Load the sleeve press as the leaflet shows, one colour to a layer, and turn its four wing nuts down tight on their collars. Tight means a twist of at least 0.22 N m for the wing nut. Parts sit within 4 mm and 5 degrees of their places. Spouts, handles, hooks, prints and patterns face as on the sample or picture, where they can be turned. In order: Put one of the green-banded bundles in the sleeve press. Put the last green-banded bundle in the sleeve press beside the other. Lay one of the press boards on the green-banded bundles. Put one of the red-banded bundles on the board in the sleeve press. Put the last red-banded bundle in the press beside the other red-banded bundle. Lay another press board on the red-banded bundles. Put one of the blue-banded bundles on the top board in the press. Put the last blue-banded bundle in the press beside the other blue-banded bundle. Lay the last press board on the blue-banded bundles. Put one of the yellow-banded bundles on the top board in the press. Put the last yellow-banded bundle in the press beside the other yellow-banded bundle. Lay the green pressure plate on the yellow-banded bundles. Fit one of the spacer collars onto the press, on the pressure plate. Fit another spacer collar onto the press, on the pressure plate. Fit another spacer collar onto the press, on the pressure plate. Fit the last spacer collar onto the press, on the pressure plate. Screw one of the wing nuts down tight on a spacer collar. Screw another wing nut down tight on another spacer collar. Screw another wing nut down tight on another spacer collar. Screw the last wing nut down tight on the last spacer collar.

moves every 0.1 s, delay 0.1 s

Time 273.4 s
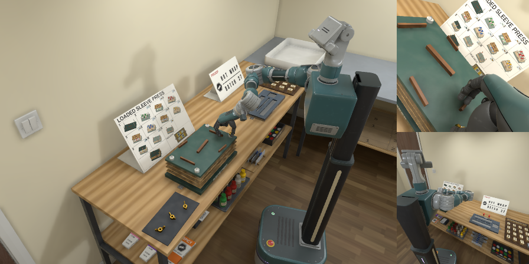C537 R529724544501600501403501522046t514513624i524574625m506574625r490540566l479540559e576682617

R492499521t503506500
R502500522t501508500
R512500520t498508499
R520500513t496506499
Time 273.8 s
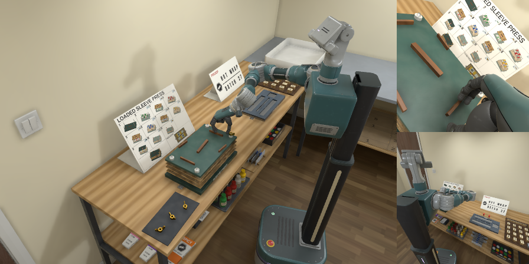C537 R529724552500600500403500523040t521520624i524574625m506574625r490540566l479540559e581681624

R524501504t494503499
R524502493501500499500t493499500
R520502484t494496501
R512501478t497493501
